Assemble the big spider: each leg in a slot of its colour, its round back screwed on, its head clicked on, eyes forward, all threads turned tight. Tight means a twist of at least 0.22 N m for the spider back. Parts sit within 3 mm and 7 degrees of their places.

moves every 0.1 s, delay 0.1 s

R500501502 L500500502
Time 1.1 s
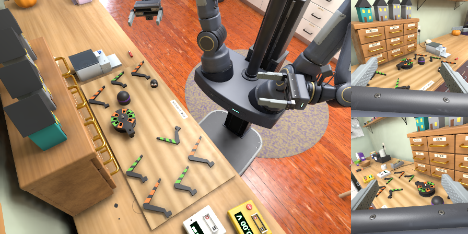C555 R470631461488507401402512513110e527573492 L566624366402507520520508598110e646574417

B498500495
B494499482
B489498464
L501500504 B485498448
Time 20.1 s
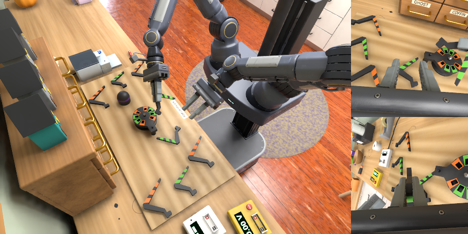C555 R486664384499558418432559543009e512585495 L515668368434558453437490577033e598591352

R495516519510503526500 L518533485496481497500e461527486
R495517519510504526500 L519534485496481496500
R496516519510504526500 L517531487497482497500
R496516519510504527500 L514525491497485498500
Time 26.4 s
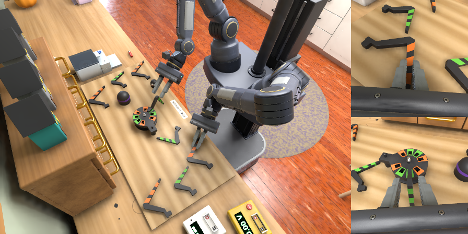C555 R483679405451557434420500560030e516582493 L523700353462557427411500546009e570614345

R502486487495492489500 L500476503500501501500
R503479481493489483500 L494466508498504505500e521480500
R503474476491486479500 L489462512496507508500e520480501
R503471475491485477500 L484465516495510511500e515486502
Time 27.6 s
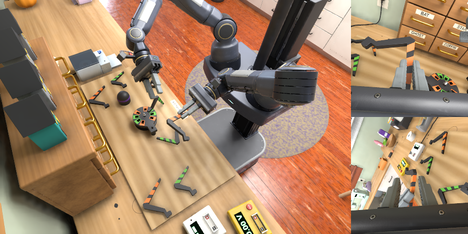C555 R487645375540533415437578500030e490610502 L505662370418519446443477579009e580600351

R501495499498498497500 L484472520495513513500
L487477517496510511500
R500501503 L490482514497508509500
L495491509498504505500
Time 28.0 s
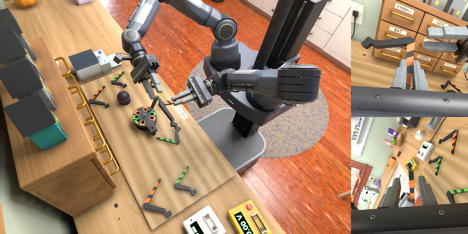C555 R487644375543530415439579497030e489611501 L499652377408501460461474588009e581599351

hold
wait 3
R501500502
R501500501
hold
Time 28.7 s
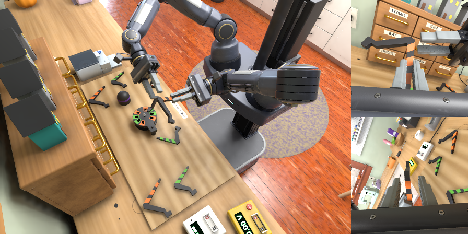C555 R487644374543530415439579497030e489611501 L499651377408500460462474589009e581599351

R501500502
hold
hold
R504502496
R508504489
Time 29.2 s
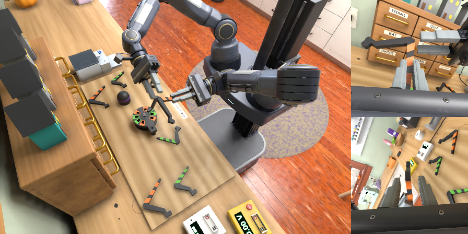C555 R488644373543530415439579497030e489611500 L499651377408500460461474589009e581599351

R511505483
R512506482499499500500
R511505484
R508505489
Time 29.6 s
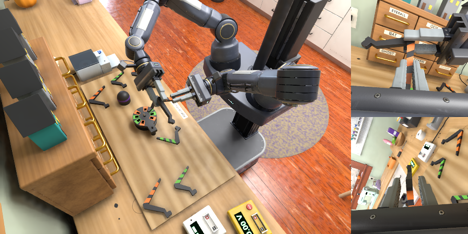C555 R492646366544530415439579496030e487613493 L499652377408500460461474588009e581599351

R504502495
hold
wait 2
R501500502500500500470
hold
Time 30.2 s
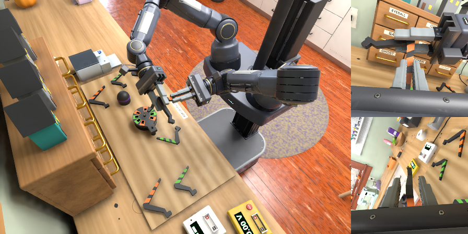C555 R493647364544530415439579496030e487613492 L499652377408500460461474589009e581599351

hold
hold
hold
hold
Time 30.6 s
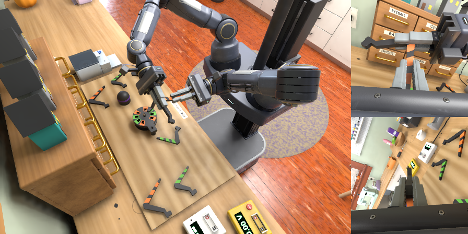C555 R493646364543530415439579496009e487613492 L499651377408500460462474589009e581599351

hold
hold
hold
hold
L500500502500500500522
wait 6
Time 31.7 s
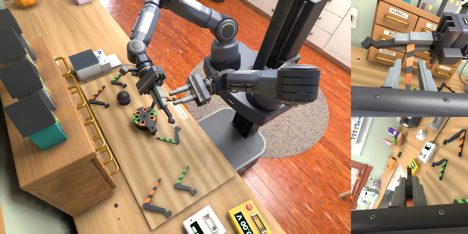C555 R493646364544530415439579496009e487613492 L499651377408500460461474589031e581599351

hold
L505498504
L515494507
R498501507500501502500 L518496506499503496500
R493502516500501506500 L513505503498508489500
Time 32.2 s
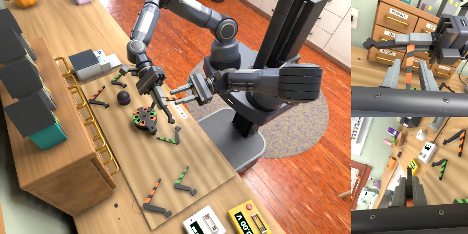C555 R493647364544530415439579496009e487613492 L503650378408501461462474589031e585596352

R486503526501500511500 L503517498497512482500
R481504535502500515500e505492513 L494526494497515478500
R477508541502500517500 L488530491497516476500
R476514542502500518500 L487532490497516476500
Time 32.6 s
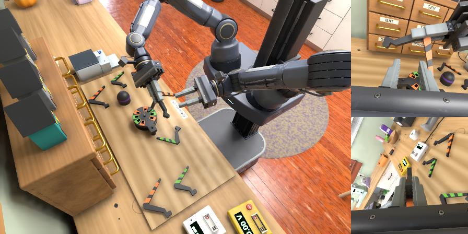C555 R487648375537539415426567499009e491608502 L503658375406524477473486595031e602588354

R476521542502500518500 L487532490496516476500
R477529542502500518500 L488533490497516476500
R479532538502500516500 L489530492497515478500
R482532533502500514500e496509510 L491528493498514479500
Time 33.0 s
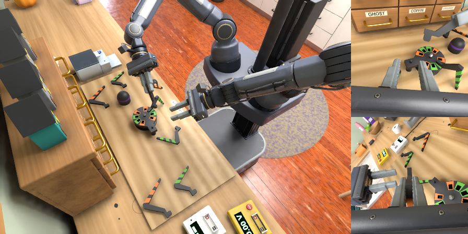C555 R477658392525549417411546500009e495606513 L498671370416554495492497600031e602585357

R484531529502500513500 L492525494498513481500
R485532527501500512500 L491525493498513481500
R487534525501501511500 L492527490497514479500e451503525
R491530517501501507500 L494525490496513480500
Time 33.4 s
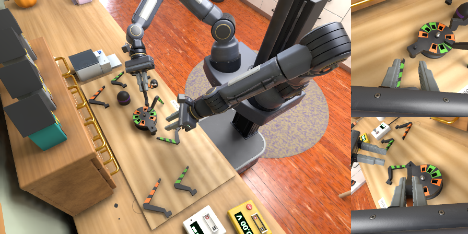C555 R470671403515555418404529501009e494610521 L494681366434575508512500599031e587582370

R497525508 L497521491497510484500
R501515503 L498512495498505490500
R501506502
L501500503
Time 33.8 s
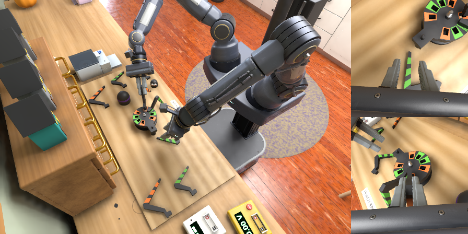C555 R469679406512556418403525502009e493614521 L492688362451587512524500597031e578584374

L501501502500500500500
hold
R500501502
R500502502499499500500 L501500502
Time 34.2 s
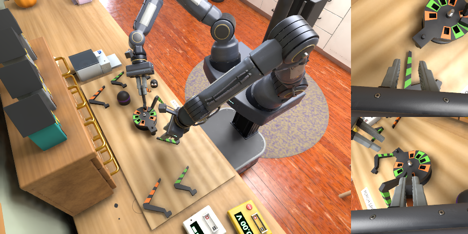C555 R469679406512556418403525502009e493614521 L492688363452587512524500597031e578584374

R499504501
R499504501
R500504501
R500503502
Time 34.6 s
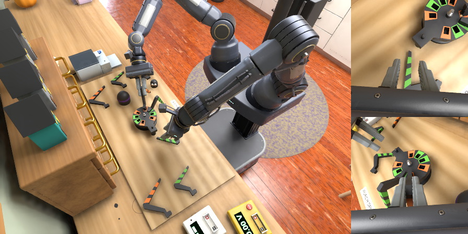C555 R468681405513556418403524501009e492615521 L492688363452587512524500597031e578584374

hold
hold
R499502502
R500502502500500502500
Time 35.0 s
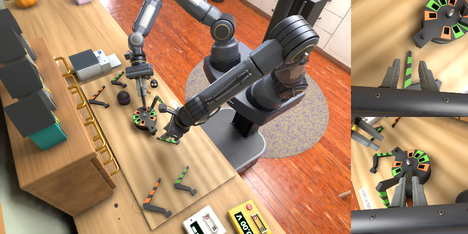C555 R468681405513556418403525501009e492616521 L492688363451587512524500597031e578584374

R501501502500500504500
R502501502500500507500
R503502502500500510500
R505503502500500512500
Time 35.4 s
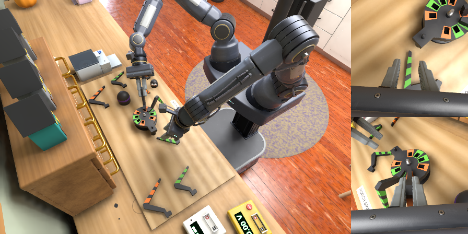C555 R468682405509557418402517501009e493614522 L492688363451587512524500597031e578584374

R506504502500500512500
R505504502500500510500
R503505502500500506500
R502504502500500503500
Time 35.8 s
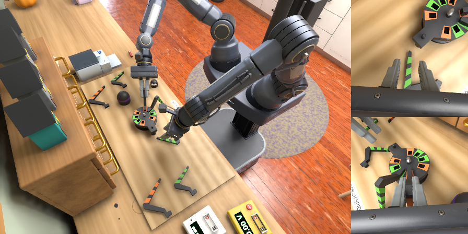C555 R470683405500558418400501501009e494612522 L492688363451587512524500597031e578584374

R501504502
hold
hold
R501503502500500500521
